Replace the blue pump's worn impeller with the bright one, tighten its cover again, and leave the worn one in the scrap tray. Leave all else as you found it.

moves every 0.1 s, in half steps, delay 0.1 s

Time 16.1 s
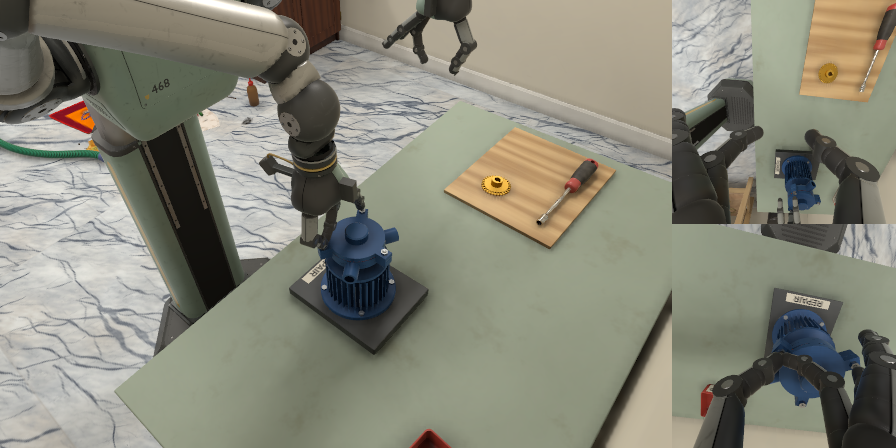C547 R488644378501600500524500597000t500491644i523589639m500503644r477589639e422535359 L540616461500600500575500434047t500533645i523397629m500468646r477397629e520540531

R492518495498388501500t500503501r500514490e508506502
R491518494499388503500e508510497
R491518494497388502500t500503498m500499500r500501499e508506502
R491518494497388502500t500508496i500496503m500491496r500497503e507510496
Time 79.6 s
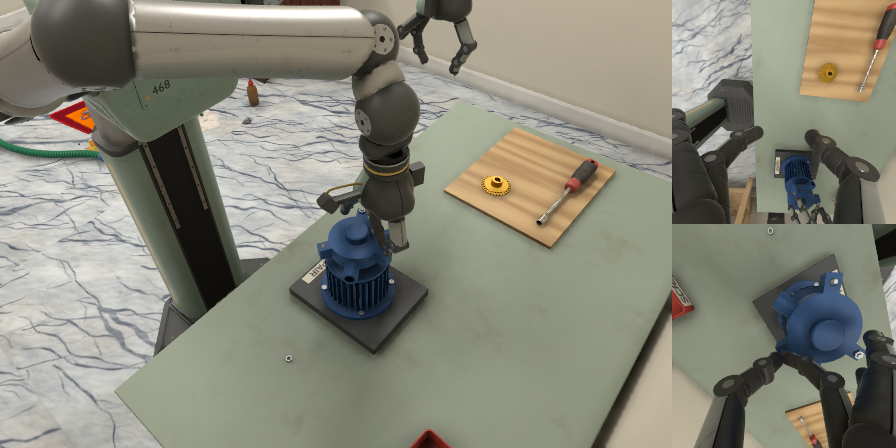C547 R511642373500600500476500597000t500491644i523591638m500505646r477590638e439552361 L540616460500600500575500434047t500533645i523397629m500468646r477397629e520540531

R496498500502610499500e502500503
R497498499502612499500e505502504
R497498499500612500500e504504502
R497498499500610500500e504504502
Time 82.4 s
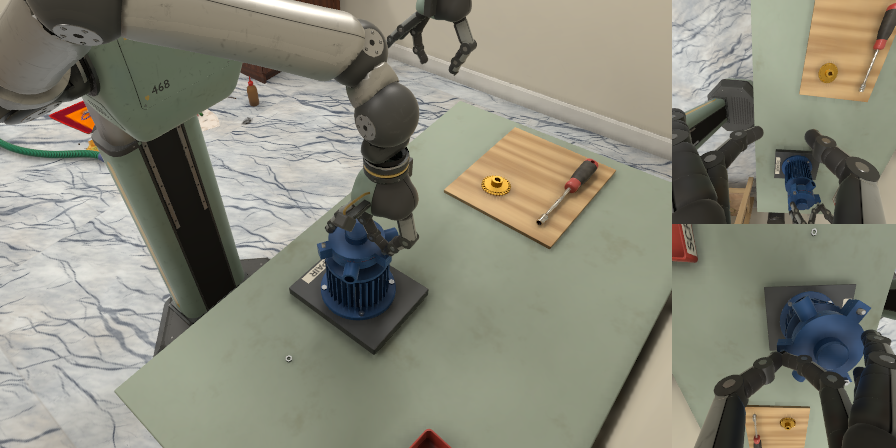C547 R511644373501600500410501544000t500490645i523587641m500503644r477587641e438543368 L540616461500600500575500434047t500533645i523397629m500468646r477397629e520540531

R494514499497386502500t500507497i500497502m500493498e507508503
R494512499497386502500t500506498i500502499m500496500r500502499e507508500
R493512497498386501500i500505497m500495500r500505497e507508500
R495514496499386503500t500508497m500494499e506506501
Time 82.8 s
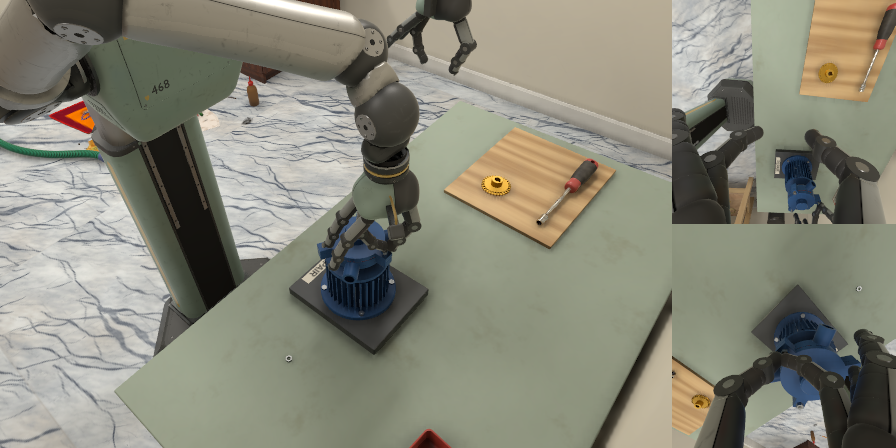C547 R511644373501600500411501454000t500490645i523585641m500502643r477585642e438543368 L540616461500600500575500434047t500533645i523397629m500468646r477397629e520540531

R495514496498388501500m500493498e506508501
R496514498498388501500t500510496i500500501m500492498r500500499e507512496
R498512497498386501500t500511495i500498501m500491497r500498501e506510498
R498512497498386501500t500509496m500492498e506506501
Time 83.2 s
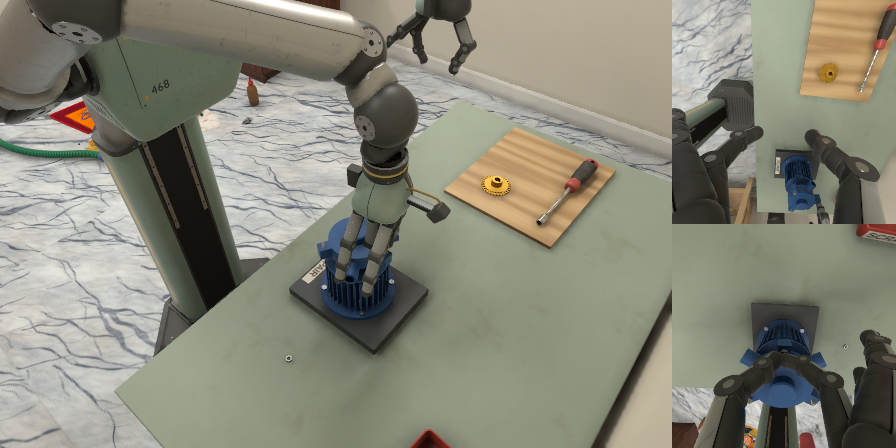C547 R511644373500600500463500407000t500489645i523588640m500502643r477587640e438543368 L540616461500600500575500434047t500533645i523397629m500468646r477397629e520540531

R499512498498386501500t500510495i500498501m500491497e505498511
R499512498498384501500t500507497i500501500m500497500r500501500
R498512501498392501500i500503498r500503499
R498512501500432500500i500504498r500504498
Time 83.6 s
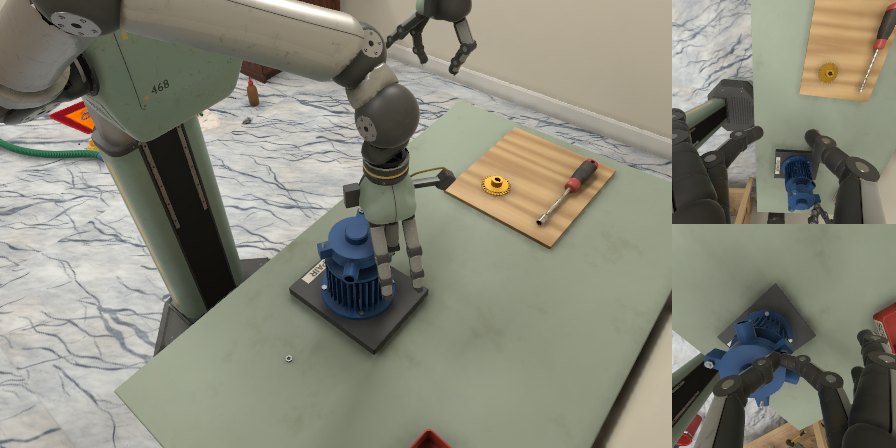C547 R511644373500600500552500415000t500489645i523587641m500501643r477588640e438540372 L540616461500600500575500434047t500533645i523397629m500468646r477397629e520540531

R498512501500474500500i500504498m500496500r500503498
Rt500509497i500502499m500495499
Rt500508497m500497500
R498510501i500501499
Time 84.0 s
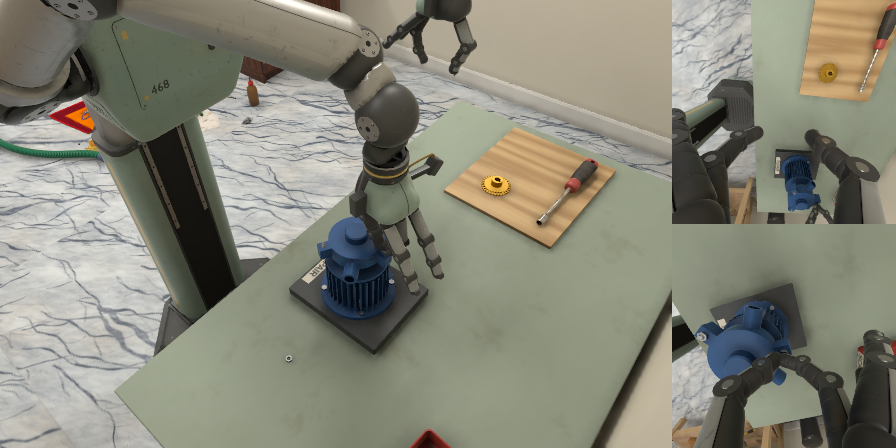C547 R511644373500600500561500420000t500488645i523590639m500501643r477591638e438539373 L540616460500600500575500434047t500533645i523397629m500468646r477397629e520540531

R501498497r500501499
R503486493502506499500
R501486494502544499500
R493492497500586500500i500499500m500493497
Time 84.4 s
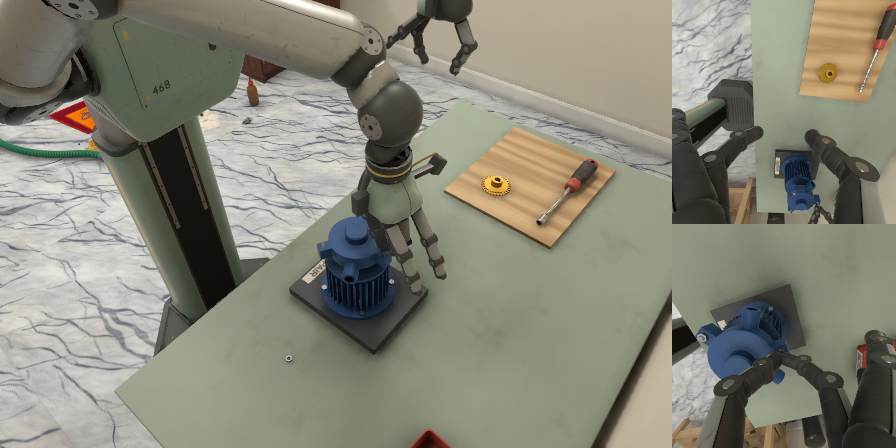C547 R512642372500600500542500409000t500490645i523592638m500503645r477591638e438540372 L541616460500600500575500434047t500533645i523397629m500468646r477397629e520540531

R490498499500606500500t500508497i500498501m500492497r500498501
R491498501501612497500t500509496i500497502m500491496r500497502
R494498502501610497500t500510496i500496502m500489495r500496503
R493500500500610500500i500496503m500488494r500496503
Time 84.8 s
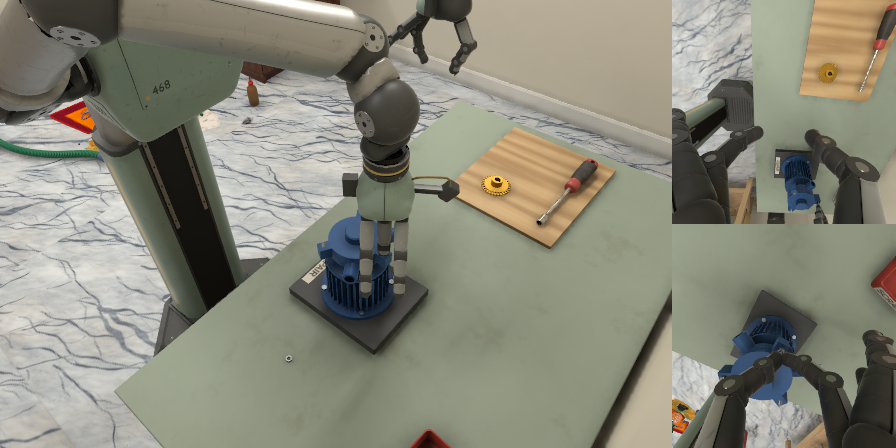C547 R511642372501600500470500404000t500490645i523589639m500503645r477589639e437544366 L540616460500600500575500434047t500533645i523397629m500468646r477397629e520540531

R494500502501610502500t500511495i500495503m500487493r500495503
R493500504502612499500t500505498i500493504m500495498r500493504
R493500504502612499500t500503499i500496502m500499500r500497502
R493500504500612500500t500502499i500501499r500501499e505522490
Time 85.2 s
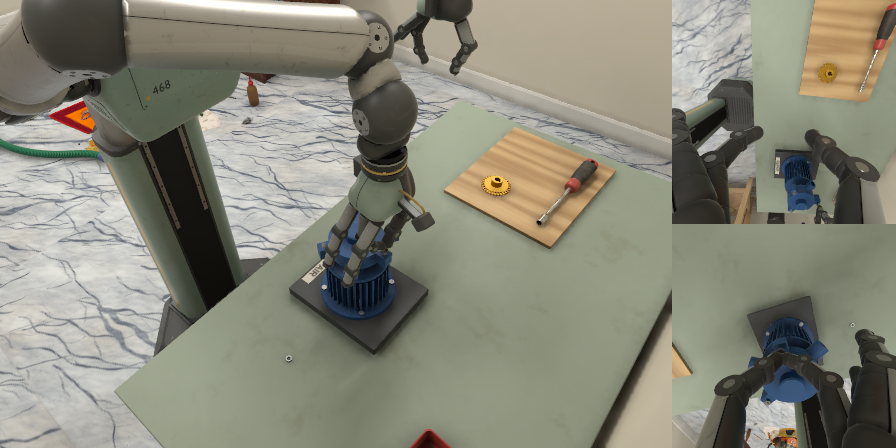C547 R510642372500600500410500457000t500490645i523582643m500504646r477583643e438550361 L540616461500600500575500434047t500533645i523397629m500468646r477397629e520540531

R496500505500612500500t500502498i500505497m500498499r500505497e507510500
R499500506502610499500i500506497r500505497e505504504
R499498506502608499500i500505497r500505497e507506503
R498498504500610500500i500504498e506502506
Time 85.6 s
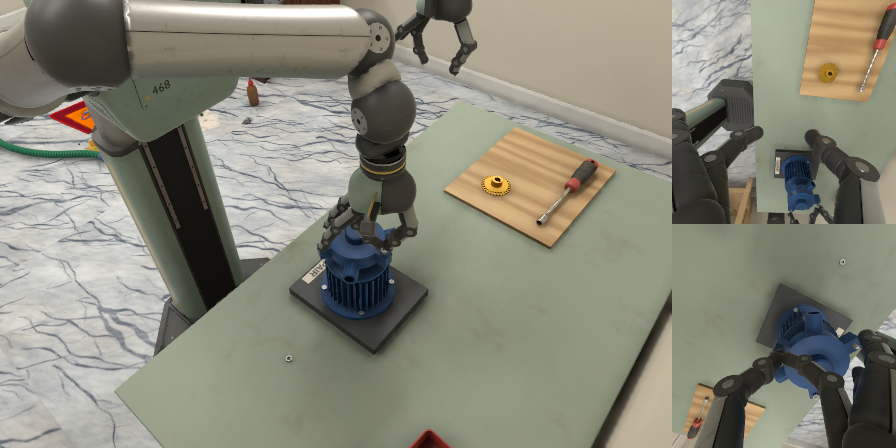C547 R510642373500600500407500538000t500490645i523588640m500504645r477588640e438552360 L540616461500600500575500434047t500533645i523397629m500468646r477397629e520540531

R498498501500612500500t500503499e505498508
R499500503502612499500e506504506
R501500502502612499500r500501499e506504506
R500500500500610500500e508506505
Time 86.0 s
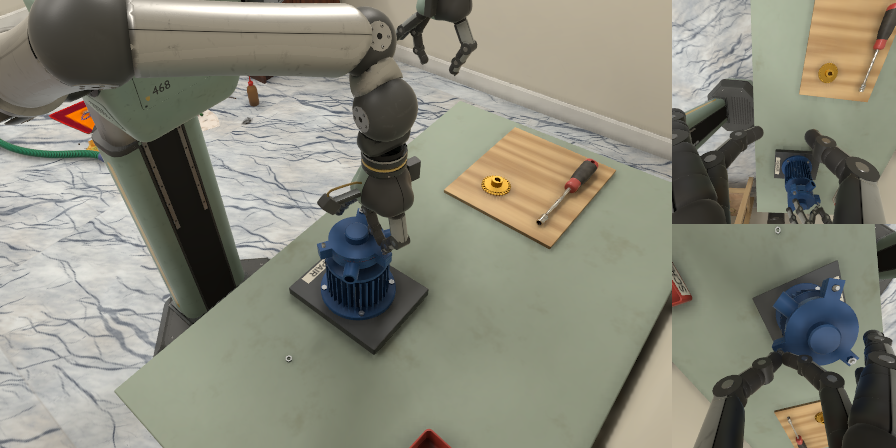C547 R511642374500600500476500597000t500490645i523591638m500504645r477590639e439552361 L540616460500600500575500434047t500533645i523397629m500468646r477397629e520540531

R501498502500610500500e508506505
R501498502502612499500e506502506
R501498497502612499500e506502506
R500498496502610499500e505502504
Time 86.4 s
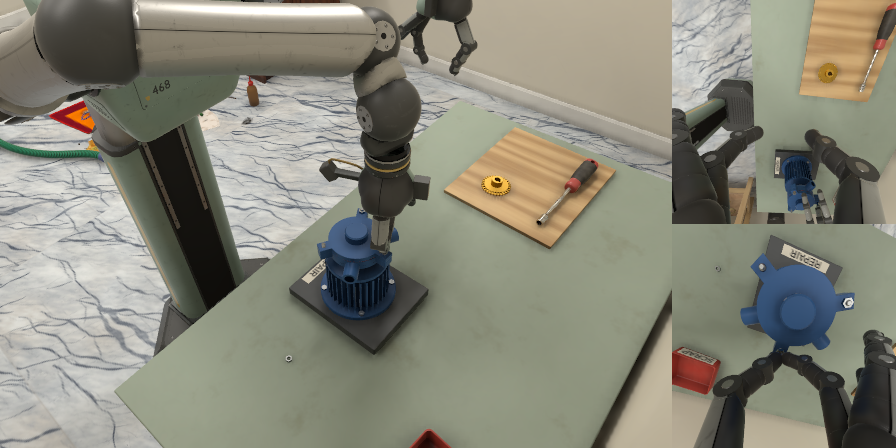C547 R511642374500600500547500588000t500490645i523591639m500504645r477590638e439552362 L540616460500600500575500434047t500533645i523397629m500468646r477397629e520540531

R499500498502612499500e505504504
R499500498500612500500e507508503
R498498497500612500500e505504504
R498498497502610499500e503504501
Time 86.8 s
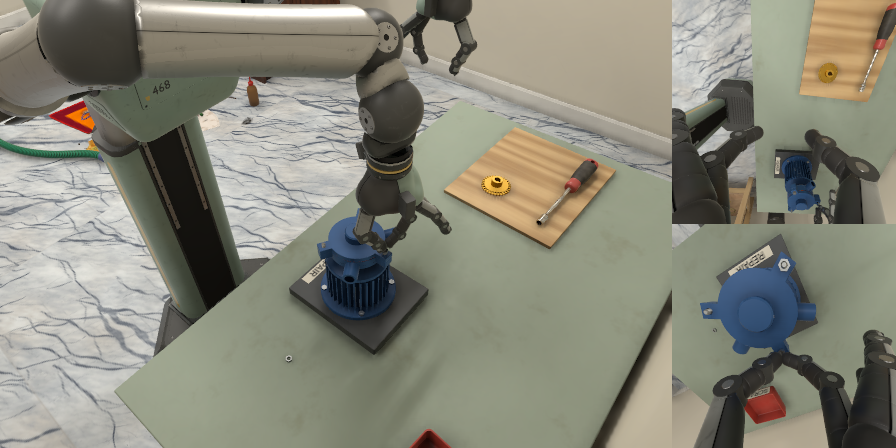C547 R512642373500600500599500514000t500490645i523591639m500504645r477590638e440552362 L540616460500600500575500434047t500533645i523397629m500468646r477397629e520540531

R497500495502610499500e502504499
R495502496500604500500
R496512498500566500500
R497522499499514498500
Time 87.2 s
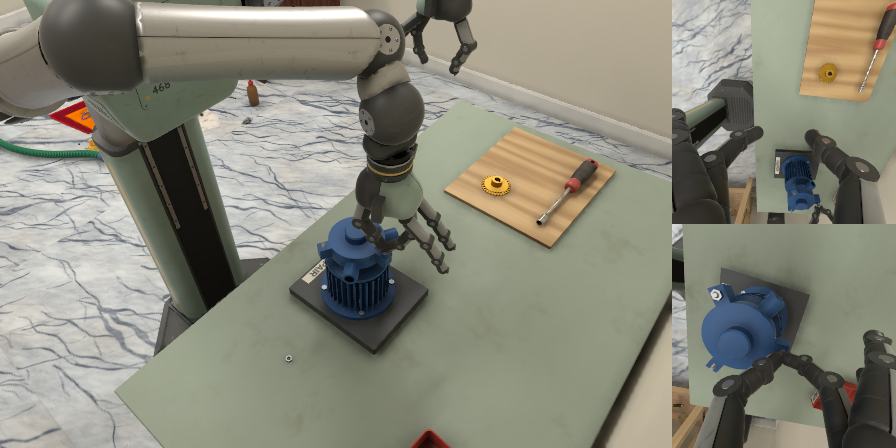C547 R512644373500600500590501457000t500490645i523591639m500504645r477590638e440555361 L540616460500600500575500434047t500533645i523397629m500468646r477397629e520540531

R498514501499456498500
R498514501500412500500t500507497m500492496e503486515
R498514501498390501500t500511495i500498501m500484492r500497502e503486515
R498514504498384501500t500512495i500496503m500483492r500495503e501488513
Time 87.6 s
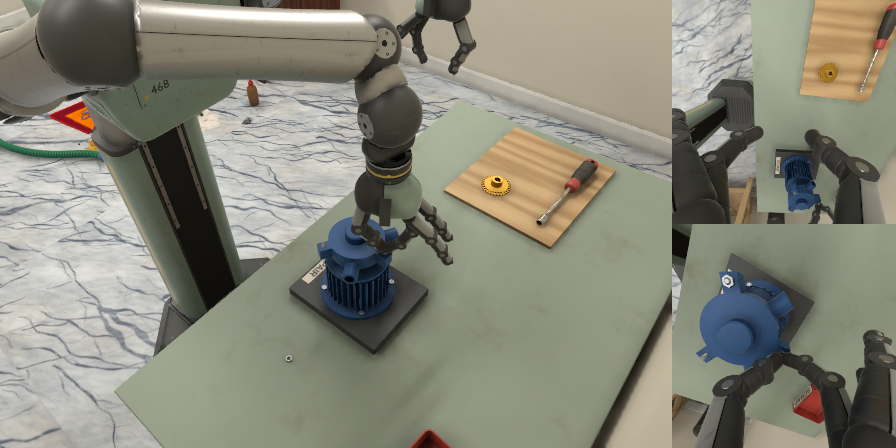C547 R512644373500600500600500508000t500491643i523590639m500504645r477590638e440552363 L540616461500600500575500434047t500533645i523397629m500468646r477397629e520540531

R495514503498386501500i500494503r500494504e503484515
R495512503500386500500t500512496i500494503m500483492r500493504e501480516
R495512503500386500500i500497502r500493504e500480519
R494512502498386501500i500495502r500494503e501482521
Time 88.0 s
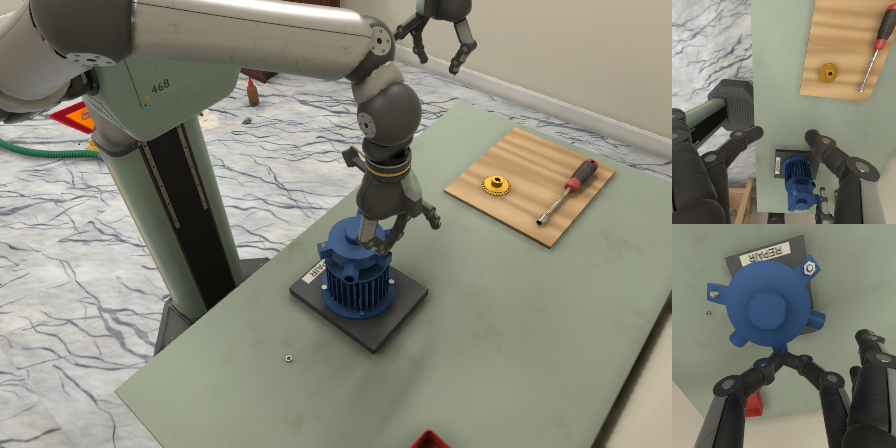C547 R511644374500600500553500585000t500492644i523584642m500504645r477582643e439546367 L540616461500600500575500434047t500533645i523397629m500468646r477397629e520540531

R494514502498386501500r500496502e501490513
R494514502501386502500i500497501r500497501e500498504
R493514500501386502500i500497501e502502499
R493514500500386500500e502506496
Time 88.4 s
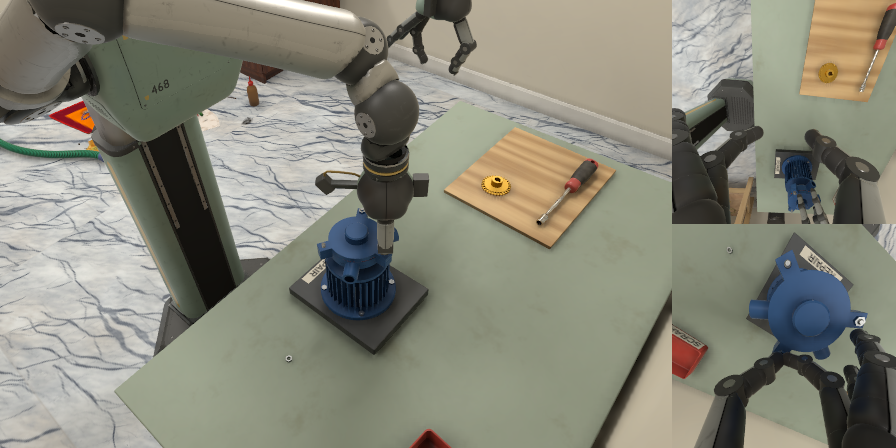C547 R511644374500600500473500596000t500492644i523579644m500504645r477578645e438543369 L540616460500600500575500434047t500533645i523397629m500468646r477397629e520540531

R493514500498388501500e502508496
R492514498499384503500e503508498
R493514497499386503500e503506498
R493514497499386503500e504508495
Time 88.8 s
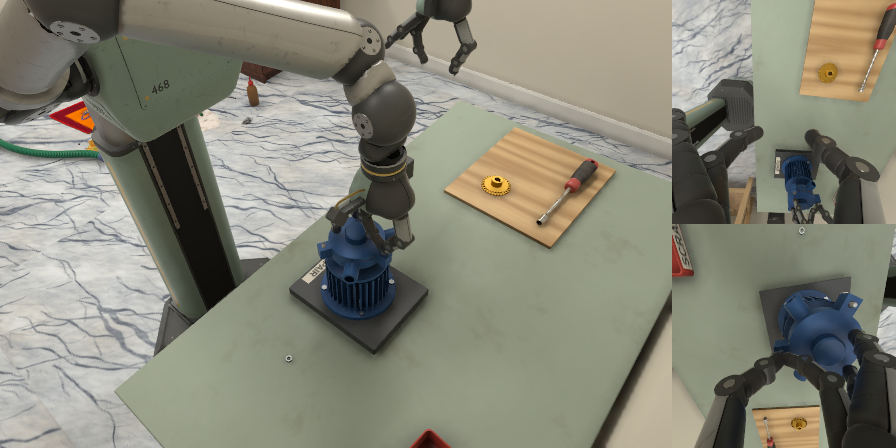C547 R510644373500600500416501554000t500492644i523578645m500504645r477578645e438543368 L540616461500600500575500434047t500533645i523397629m500468646r477397629e520540531

R493514497499386503500e505512492
R495514496499386503500e504512495
R495514496499384503500e504510500
R497514495498384501500e506508501
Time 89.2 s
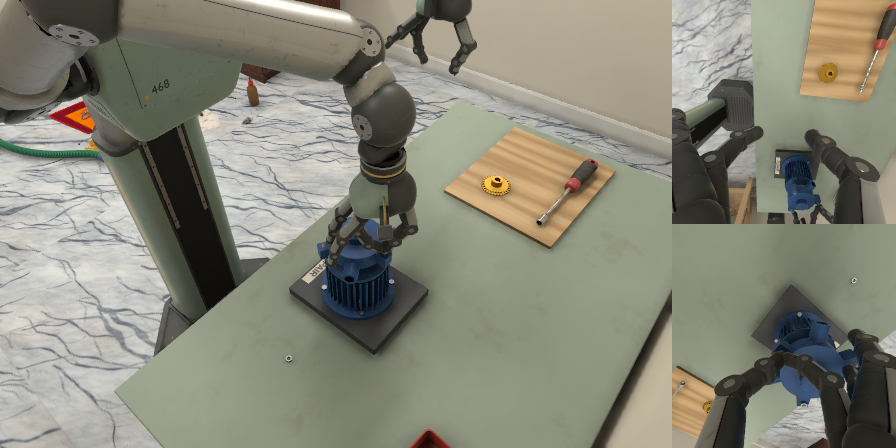C547 R510644373500600500403500474000t500492644i523578645m500504645r477578645e437543368 L540616461500600500575500434047t500533645i523397629m500468646r477397629e520540531

R498514497498386501500e507510500
R498514497499388503500e508508502
R498514497499386503500e510510501
R498514497498386501500e511514498
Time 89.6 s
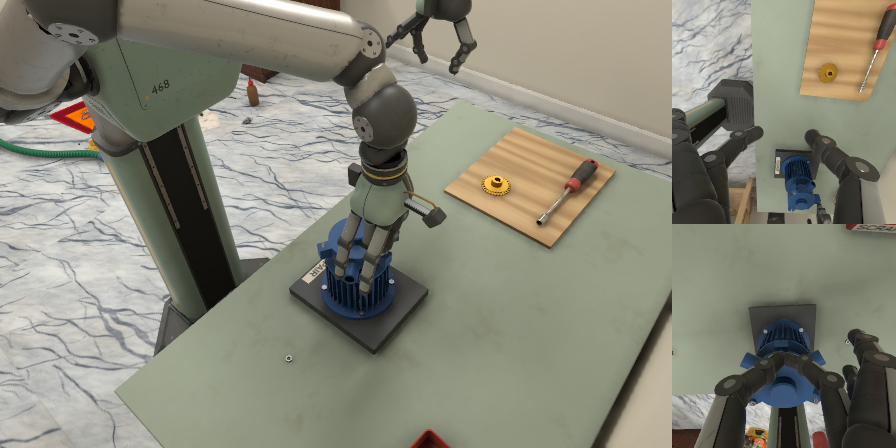C547 R511644372501600500454500411000t500492644i523578645m500504645r477578645e438543368 L540616461500600500575500434047t500533645i523397629m500468646r477397629e520540531

R499514498498386501500e509506506
R499514498498388501500
R500514500498386501500
R500514500497394502500
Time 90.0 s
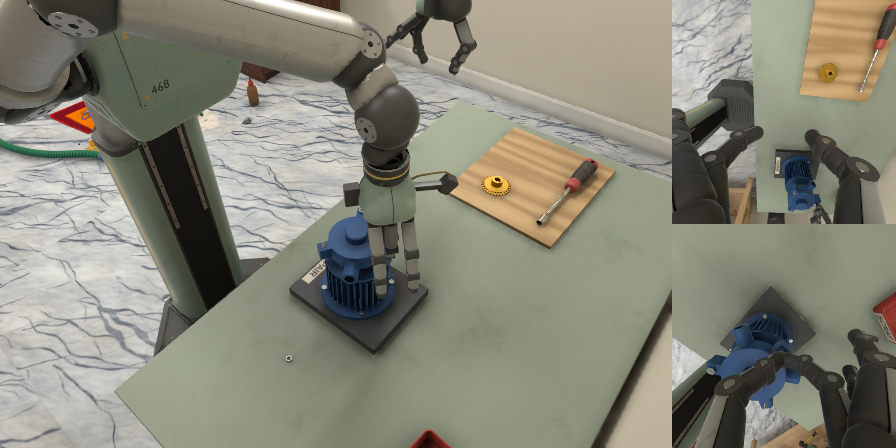C547 R511644372501600500535500406000t500492644i523578645m500504645r477578645e438541371 L540616461500600500575500434047t500533645i523397629m500468646r477397629e520540531

R499514498498432501500
R497514499498472501500
R496514498
R496514498500498500500
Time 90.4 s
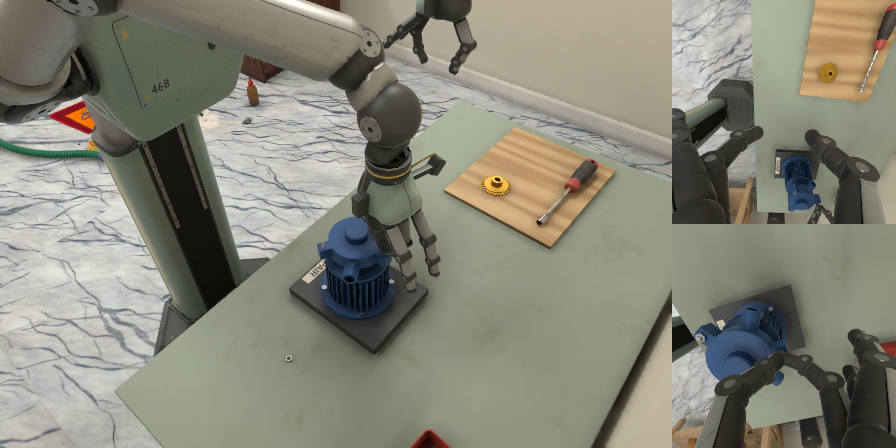C547 R512644372500600500561500421000t500492644i523578645m500504645r477578645e439539374 L540616461500600500575500434047t500533645i523397629m500468646r477397629e520540531

R496512498
R496502500t500507497i500506497m500489495r500507497
R492492503500506500500t500498499i500516491m500501499r500514492
R492488503500542500500t500492501i500520488m500510501r500519489
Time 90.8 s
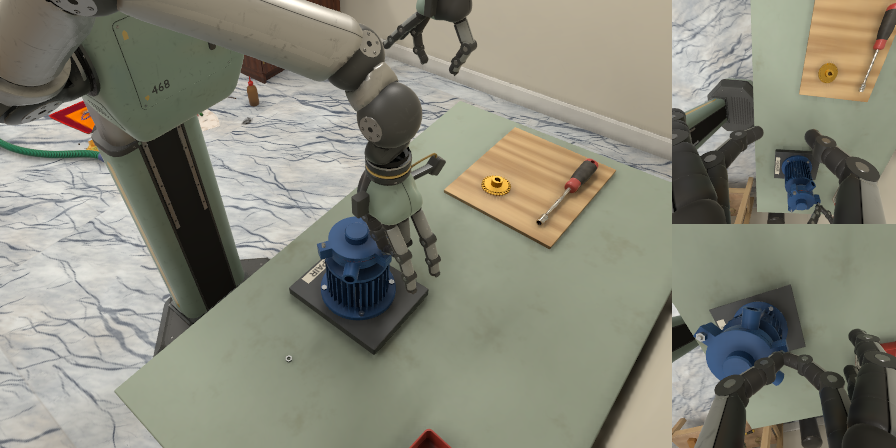C547 R511643372500600500559500420000t500491644i523584642m500505645r477584642e438539374 L541616460500600500575500434047t500533645i523397629m500468646r477397629e520540531

R494488502500580500500t500492501i500517489m500510501
R494494502500600500500i500512491r500512491
R496500500502602499500i500506495r500507494
R497502499502604499500r500504496
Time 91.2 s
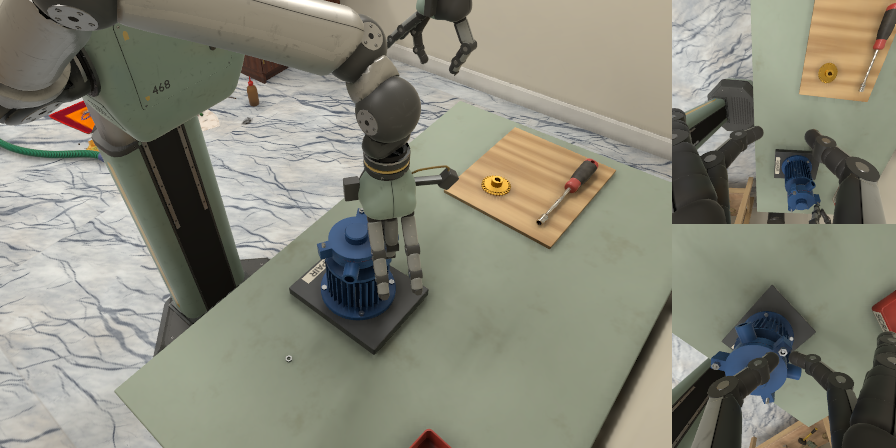C547 R511642373500600500496500400012t500484645i523602630m500514646r477600632e438542369 L540616461500600500575500434047t500533645i523397629m500468646r477397629e520540531

R496502500500594500500r500504497
R496506500500558500500
R496510500500522500500
R496512500r500501499
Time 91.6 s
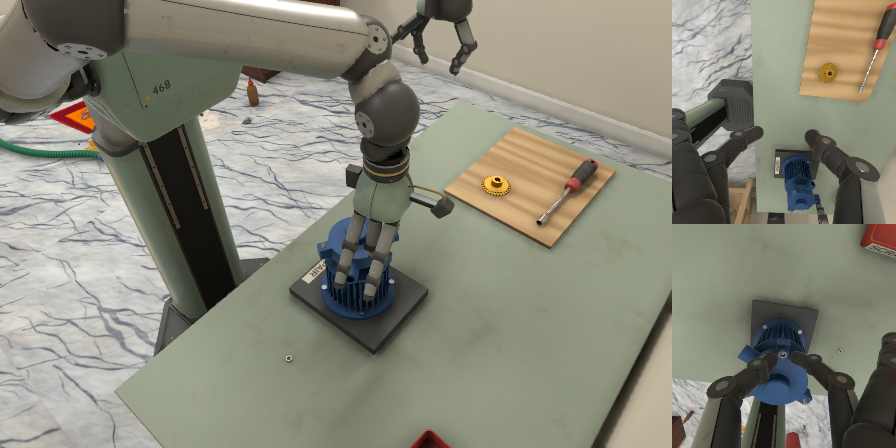C547 R511643373500600500452500412013t500484645i523602629m500515646r477602629e438546365 L540616460500600500575500434047t500533645i523397629m500468646r477397629e520540531

R498510501
R497510499
R497508499
hold
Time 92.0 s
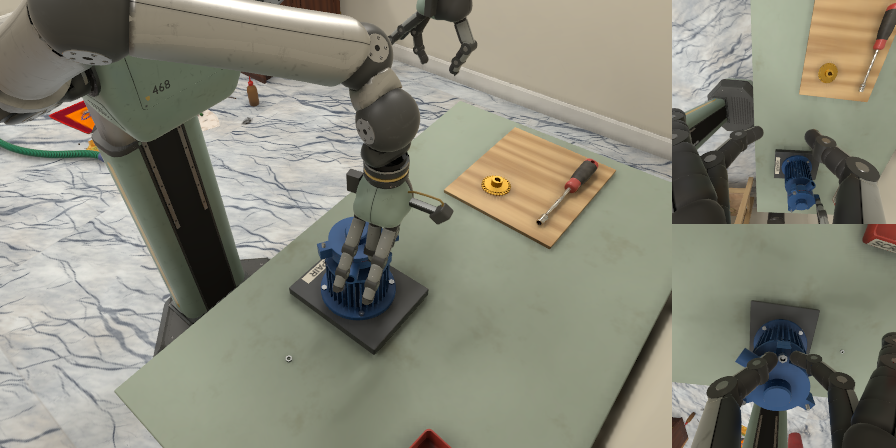C547 R511646373500600500452500412013t500484645i523602629m500515646r477603629e439547365 L540616460500600500575500434047t500533645i523397629m500468646r477397629e520540531

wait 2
Rt500501500m500497500
Rm500496500
Rm500496500
Rm500499500
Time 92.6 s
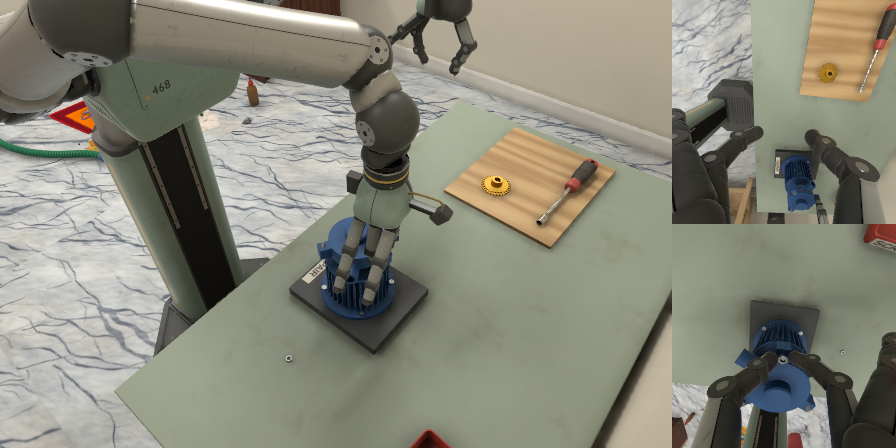C547 R511646373500600500452500412011t500484645i523602629m500513647r477603629e439547365 L540616460500600500575500434047t500533645i523397629m500468646r477397629e520540531

Rt500504498i500499501m500496498r500499501
Rt500506498i500495504m500493497r500495504
Ri500494505r500494505
Rt500505498i500494505m500493497r500494505
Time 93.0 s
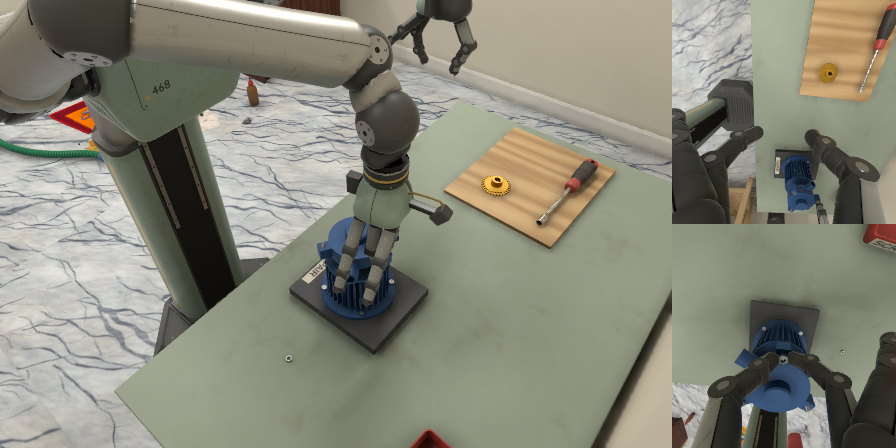C547 R511646373500600500452500412007t500486644i523599632m500511646r477599632e439547365 L540616460500600500575500434047t500533645i523397629m500468646r477397629e520540531

Rt500506498i500494505m500492497r500494505
Ri500494505m500490496r500494505
Rt500507498i500493505m500489496r500493505
R497496499i500494504r500494504
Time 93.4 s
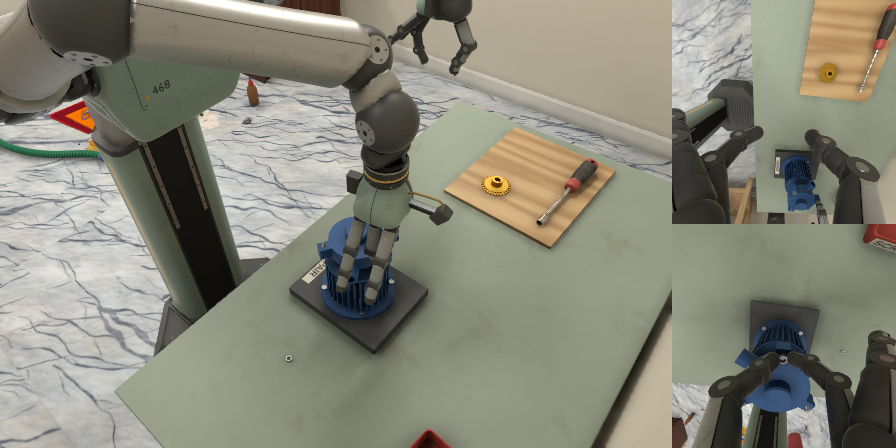C547 R511646373500600500452500412006t500487644i523592638m500511646r477593638e439547365 L540616460500600500575500434047t500533645i523397629m500468646r477397629e520540531

R497490499
R497484499t500508497i500496502m500488495r500496503
R496480500i500496502r500495503
R496482500i500495503r500497502
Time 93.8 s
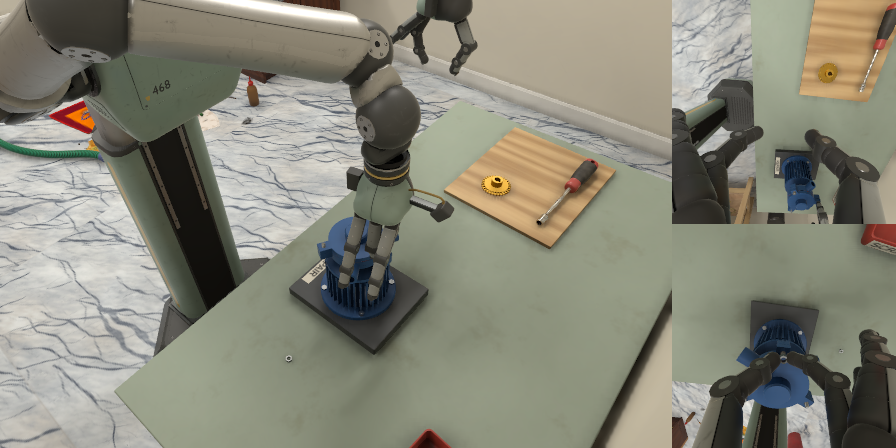C547 R511643373500600500452500412005t500487644i523586641m500510646r477587641e438546366 L540616460500600500575500434047t500533645i523397629m500468646r477397629e520540531

R497484499i500495503r500500499
R498488501r500500499
Ri500498501r500499500
Rr500495503
